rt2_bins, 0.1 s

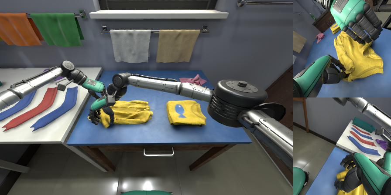R 434 190 807, -25 1 -97, 3 100 0, 52, tips 15 14 124, 21 80 125, 4 80 125, -12 81 121, -27 83 109. L 597 262 773, -1 0 -100, -4 100 0, 0, tips 17 -47 124, 23 -62 126, 2 -49 125, -12 -48 122, -28 -50 109. Base. Head 0 33. Camera 182 0 1217, 70 0 -71, 0 -100 0

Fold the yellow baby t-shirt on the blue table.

0 128 128 127 128 128 128 118 128 128 128 128 128 128 128 128 128 128 128 128 128 128 128 128 128 128 128 128 128 255 128 128 128 128 128 128 128 128 128 128 128 128 128 128 128 128 128 128 128 128
